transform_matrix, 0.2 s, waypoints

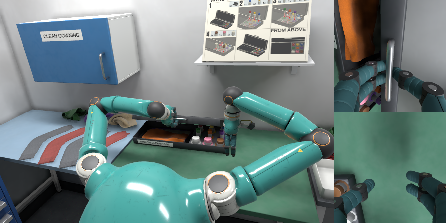R 397 -233 132, 9 0 -100, -100 1 -9, 49, tips 0 -34 146, 12 33 147, -12 33 147. L 538 54 171, 82 -3 -57, 57 0 82, 2, tips 0 9 145, 12 -9 147, -12 -11 146. Base. Camera -465 -302 698, 85 33 -42, 33 -94 -8
right matrix: -0.005 -0.996 0.092 0.397 -1.000 0.005 0.002 -0.233 -0.003 -0.092 -0.996 0.132; gripper: 0.049; thumb: 0.000 -0.034 0.146; index: 0.012 0.033 0.147; middle: -0.012 0.033 0.147
left matrix: 0.025 0.568 0.823 0.538 1.000 -0.004 -0.028 0.054 -0.012 0.823 -0.568 0.171; gripper: 0.002; thumb: 0.000 0.009 0.145; index: 0.012 -0.009 0.147; middle: -0.012 -0.011 0.146
base: 0.000 0.000 0.000

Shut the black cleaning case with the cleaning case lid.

right matrix: -0.005 -0.996 0.092 0.396 -1.000 0.005 0.002 -0.232 -0.002 -0.092 -0.996 0.133; gripper: 0.050
left matrix: 0.024 0.598 0.801 0.528 1.000 -0.006 -0.026 0.055 -0.011 0.802 -0.598 0.157; gripper: 0.000; thumb: 0.000 0.001 0.141; index: 0.012 -0.002 0.143; middle: -0.012 -0.002 0.142
